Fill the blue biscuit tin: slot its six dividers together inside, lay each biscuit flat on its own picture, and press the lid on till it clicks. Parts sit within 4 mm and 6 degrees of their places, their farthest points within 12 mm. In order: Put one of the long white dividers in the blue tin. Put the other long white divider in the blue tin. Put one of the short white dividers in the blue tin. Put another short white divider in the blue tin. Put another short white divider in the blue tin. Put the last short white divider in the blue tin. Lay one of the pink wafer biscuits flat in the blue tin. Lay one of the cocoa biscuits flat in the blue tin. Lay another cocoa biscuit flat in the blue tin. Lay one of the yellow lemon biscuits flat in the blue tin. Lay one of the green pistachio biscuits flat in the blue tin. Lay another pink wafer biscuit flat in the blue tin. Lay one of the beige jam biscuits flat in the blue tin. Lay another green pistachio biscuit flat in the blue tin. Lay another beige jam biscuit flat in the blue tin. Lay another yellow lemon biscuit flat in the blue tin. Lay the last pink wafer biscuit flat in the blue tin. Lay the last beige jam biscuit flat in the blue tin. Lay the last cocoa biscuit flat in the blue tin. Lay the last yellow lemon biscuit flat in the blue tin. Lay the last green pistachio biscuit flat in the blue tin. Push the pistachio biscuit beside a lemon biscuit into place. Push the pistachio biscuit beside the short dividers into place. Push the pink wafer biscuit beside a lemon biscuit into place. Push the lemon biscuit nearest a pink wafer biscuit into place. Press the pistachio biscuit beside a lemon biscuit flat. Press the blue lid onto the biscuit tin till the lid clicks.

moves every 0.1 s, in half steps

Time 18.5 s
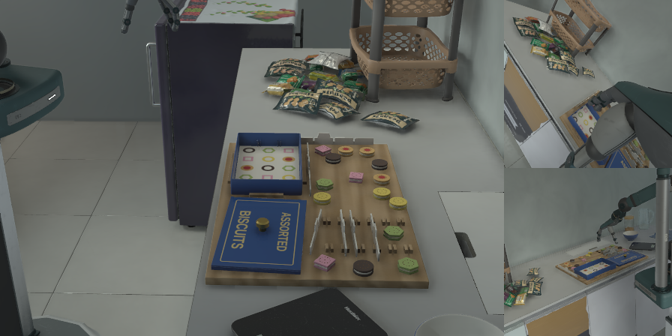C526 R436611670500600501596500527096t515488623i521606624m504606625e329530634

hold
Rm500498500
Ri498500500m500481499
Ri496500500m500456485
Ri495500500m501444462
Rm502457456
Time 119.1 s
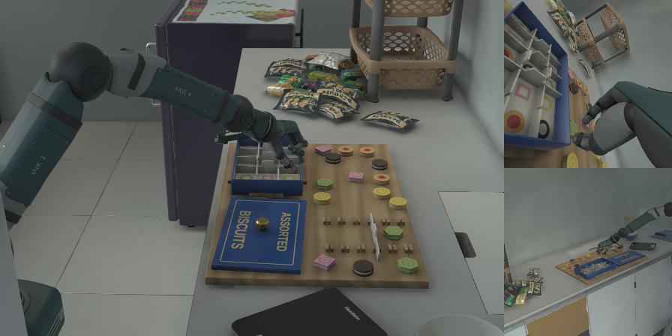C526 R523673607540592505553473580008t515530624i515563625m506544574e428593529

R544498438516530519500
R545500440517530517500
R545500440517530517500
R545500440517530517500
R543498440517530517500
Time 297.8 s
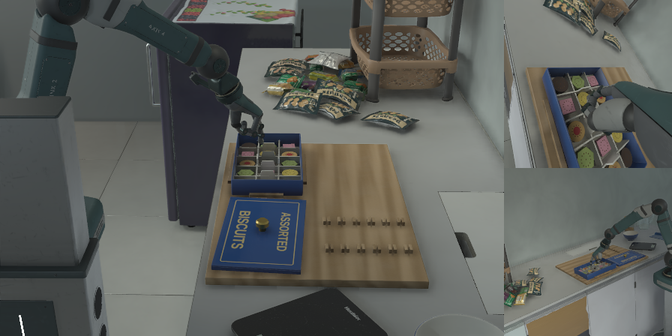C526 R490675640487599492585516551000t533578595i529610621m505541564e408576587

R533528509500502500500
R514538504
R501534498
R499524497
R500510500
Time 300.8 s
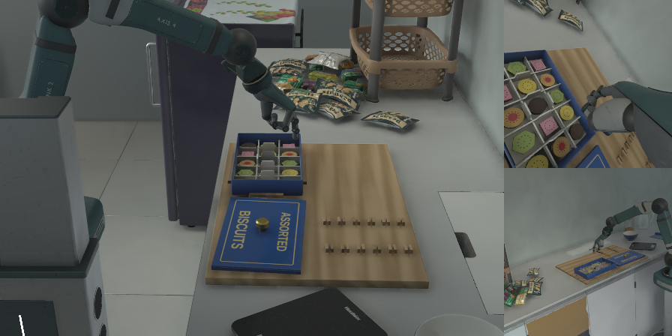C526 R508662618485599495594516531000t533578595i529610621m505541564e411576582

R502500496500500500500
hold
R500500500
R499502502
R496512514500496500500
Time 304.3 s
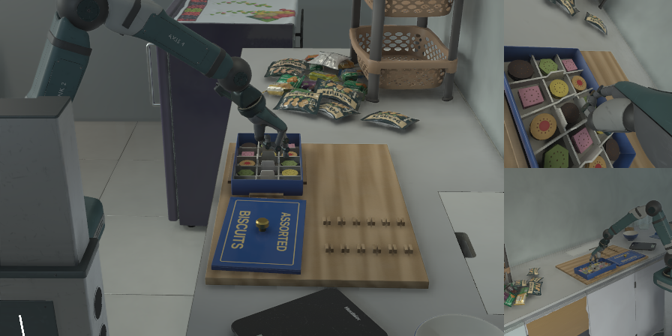C526 R504679631486599493590516541000t533578595i529610621m505541564e418579588

R517460482500506500500
R521472479500506500500
R518484480500506500500
R513494486
hold
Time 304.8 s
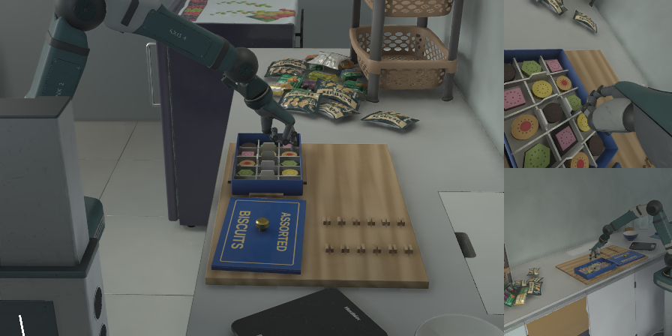C526 R508674627485599494592516537000t533578595i529610621m505541564e417578586

R501500498
hold
hold
Rt500494508i499500501m500498505
Rt497473524i498498502m500501526
Rt490436532i496497503m500526553
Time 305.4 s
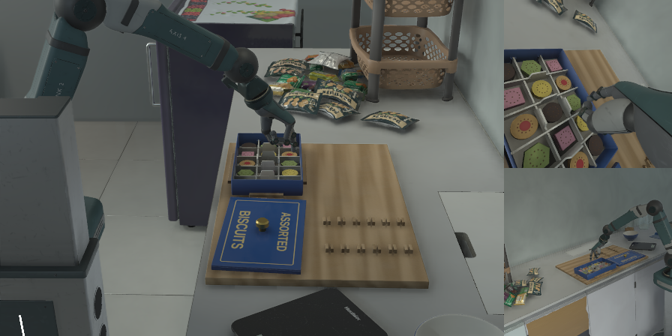C526 R508674627486599494592516537000t532564610i527609622m505538579e417578586

Rt488427523i496494503m501559555
Rt487442508i497497502m501557536
Rt490464496m501538510
Rt493481495m501520499
Rm500511499
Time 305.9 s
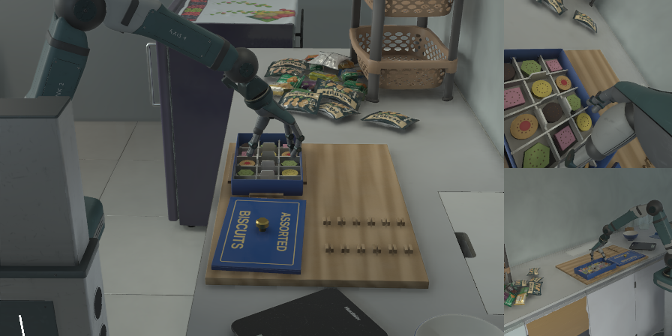C526 R508674627486599494592516537093t517493625i524604625m506599626e417578586

hold
R499500497t500506501i500496501m500494500
R498500481501504498500t500517501i500488500m500488500
R495498458501510498500t500517501m500488500
R491498430502514496500t500513500i500493499m500488500
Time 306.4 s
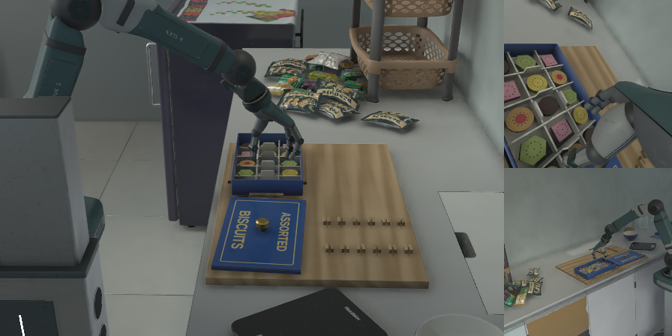C526 R508674621486599495593514533073t515505624i523592626m506594625e415578585

R490498409501518494500t500513500i500492499m500488500
R489496396502522492500t500513500i500488500m500488500
R489496391502524492500t500507500i500488500m500488500
R488496388501524494500t500504500i500489500m500494500
R488496388501524494500t500502500i500495500m500495500
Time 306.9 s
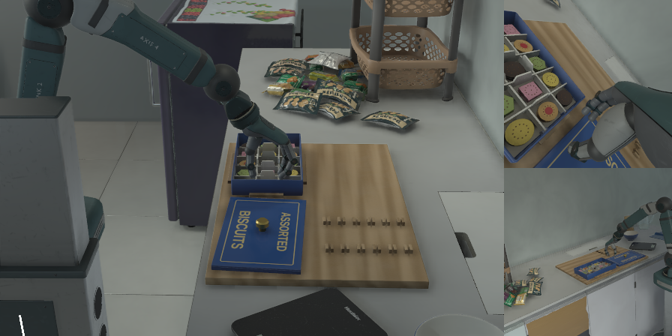C526 R505673595492600499599508514046t515516624i523577625m506578625e406575578

R489496387499526493500i500496500m500496500
R488496388499526493500t500499500i500499500m500499500
R489496391499526493500t500506499i500496499m500497499
R490498398499524493500t500502500i500499500m500499500
R491498416498518495500t500508499i500496500m500495499
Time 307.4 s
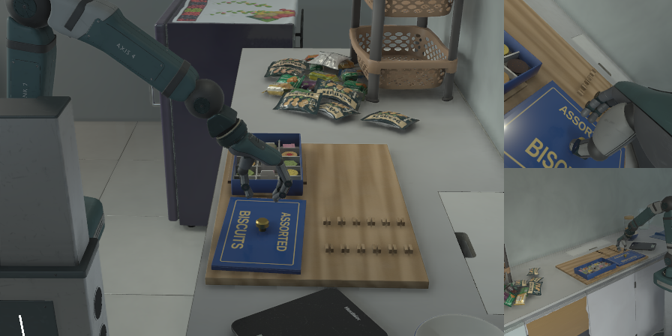C526 R502672570499600501600501491039t515520624i523574625m506574625e399573574

R493498439497512496500t500499500i500501500m500500501
R496498465498506499500
hold
Rm500501500
hold
hold
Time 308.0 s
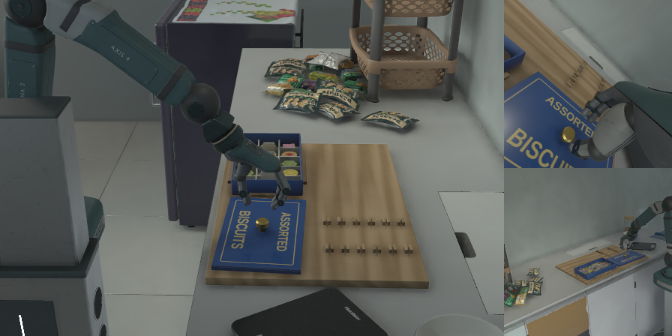C526 R502672564500600500599500488040t515520624i523574625m506574626e398573574

hold
R501518498
R504536497
R505546498
R503546499
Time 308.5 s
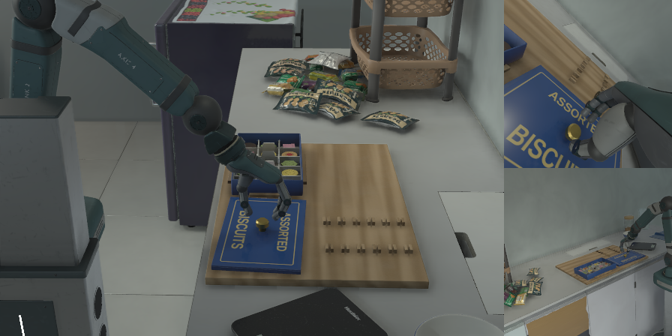C526 R502679564499600500599501487040t515520624i523574625m506574625e402574573

R500540500
R500532500
R500518500
R500506500
hold
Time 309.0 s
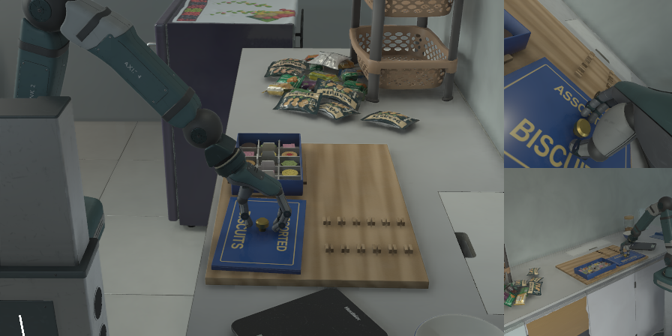C526 R502684564500600500599500487040t515520624i523574625m506574625e407575573

Rt500504501i500496501m500495500
hold
Rt500504500i500496500m500495500
Rt500505500i500494500m500495500
Rt500505500i500494500m500495500
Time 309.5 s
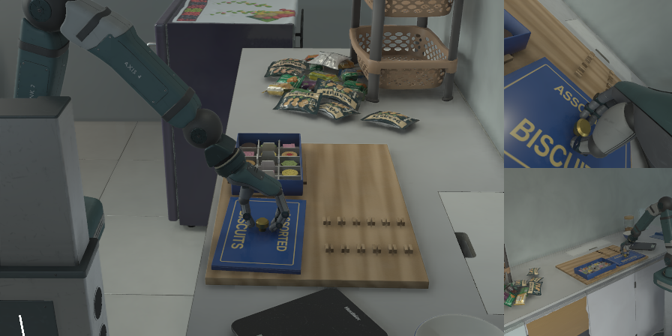C526 R502684564500600500599500487028t515525624i523568626m506568626e407575573

Ri500495500m500495500
Rt500505500i500494500m500495500
Rt500500499i500496500m500495500
Rt500499500i500499500m500497500
Rt500509498i500496498m500497498
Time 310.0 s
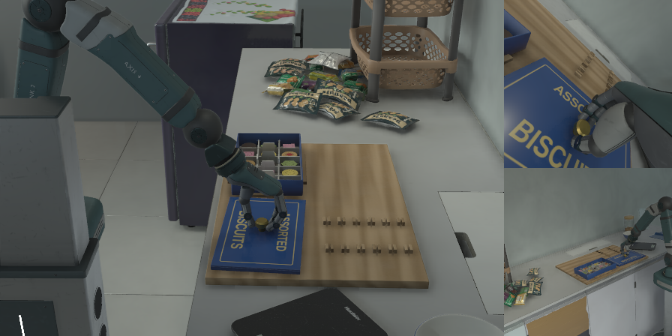C526 R502684564500600500599500487023t515525625i524564626m506562626e407575573

Rt501518495i499493497m500495497
Rt502521494i499492497m500494496
Rt501515496i499493498m500495498
Rm500494498
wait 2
R500478500
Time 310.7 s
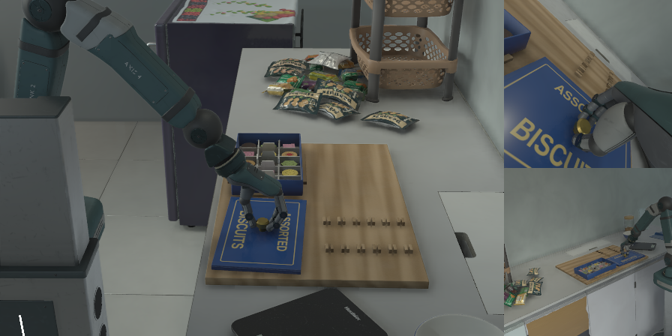C526 R502684564499600500599501487020t515529624i524564625m506562625e407575573

R502458501
R508440502498498499500
R516436503498494499500t502515496i498492498
R526452506496492500500t502517495i498491497m499493497
R529474505494490499500t502519494i498490497m499492496
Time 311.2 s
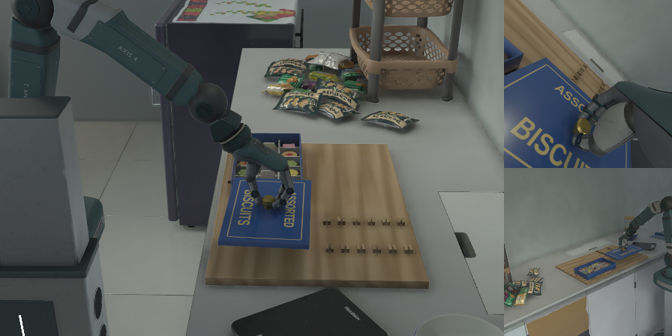C526 R506671564500600497600500492019t515529624i524564625m506562625e401574573

R521492503i498489497m500491496
hold
R499498502t502519494m500492497
R499498502500500500500
hold
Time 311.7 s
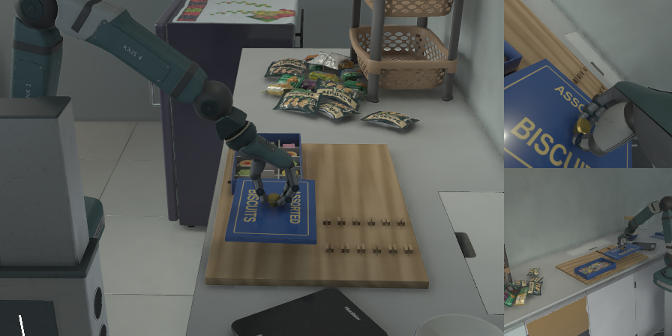C526 R508671564500600496600500494019t515529624i524564626m506562625e403574573

B501500500
B507500500
B519500500
B533500501
B546500501
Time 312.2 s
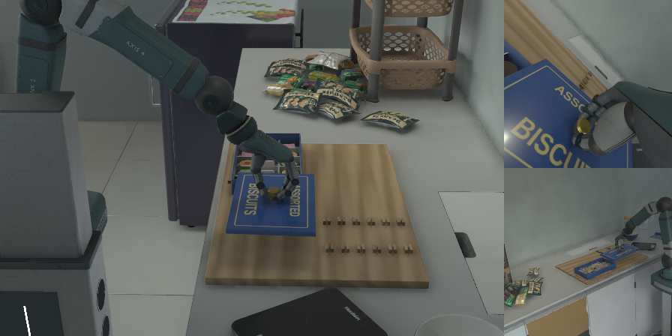C526 R508671574500600496600500494019t515529624i524564626m506562625e403574580

B555500501
B562500501
B565500501
B565500501
B561500501
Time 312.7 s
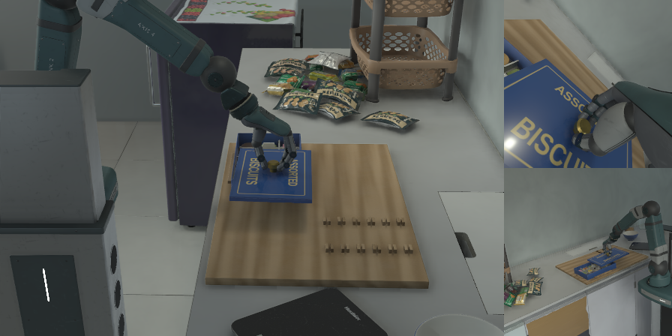C526 R509671607500600496600500494019t515529624i524564626m506562625e403574612

B554500501
B545500500
B533500500
B519500500
hold
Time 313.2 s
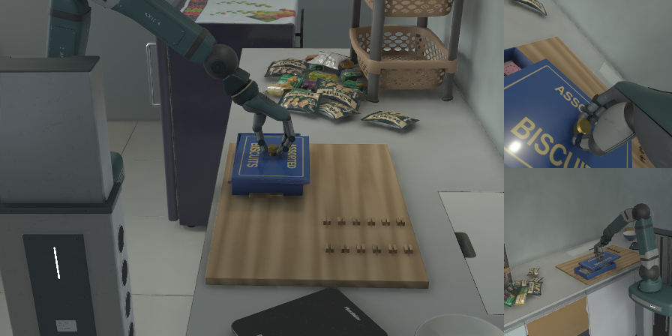C526 R509671625500600496600500494019t515529624i524564626m506562625e403574633

hold
hold
hold
hold
hold
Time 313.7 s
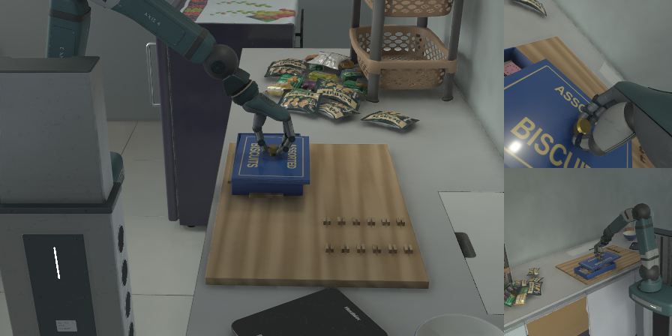C526 R509671624500600496600500494019t515529624i524564626m506562625e403574633

R484500506
R467500513
R459498516500498500500
R459498516500498500500
R459500516
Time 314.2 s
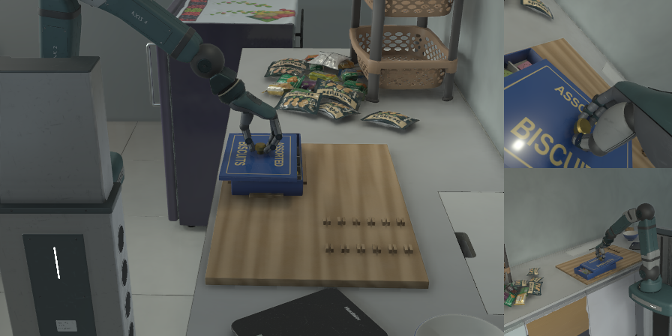C526 R500671627501600497600499495019t515529624i524564626m506562625e396573634

R457500517502498501500
R461500517
R467500513
R481500508
R492498503500500500500
